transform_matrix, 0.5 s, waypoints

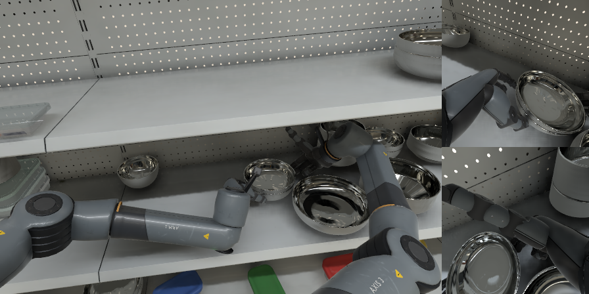R 642 -442 37, -1 77 -63, 79 -39 -48, 40, tips 124 0 31, 25 62 125, 6 52 122, -13 34 64. L 579 -306 30, 38 -65 -66, -81 -58 11, 46, tips 16 -4 124, 27 -89 125, 6 -44 72, -13 -40 64. Camera 1 -197 571, 84 -5 -54, -10 -99 -7
right matrix: 0.618 0.786 -0.010 0.642 0.503 -0.385 0.774 -0.442 0.605 -0.483 -0.633 0.037; gripper: 0.040; thumb: 0.124 0.000 0.031; index: 0.025 0.062 0.125; middle: 0.006 0.052 0.122; ring: -0.013 0.034 0.064
left matrix: 0.448 -0.809 0.380 0.579 -0.490 -0.578 -0.653 -0.306 0.748 0.106 -0.656 0.030; gripper: 0.046; thumb: 0.016 -0.004 0.124; index: 0.027 -0.089 0.125; middle: 0.006 -0.044 0.072; ring: -0.013 -0.040 0.064

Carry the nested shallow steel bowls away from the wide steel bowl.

right matrix: 0.616 0.788 -0.012 0.643 0.503 -0.381 0.776 -0.434 0.607 -0.484 -0.631 0.057; middle: 0.006 0.051 0.122; ring: -0.012 0.034 0.064
left matrix: 0.446 -0.812 0.377 0.581 -0.491 -0.574 -0.655 -0.304 0.748 0.107 -0.655 0.049; gripper: 0.043; thumb: 0.017 -0.006 0.124; index: 0.027 -0.086 0.125
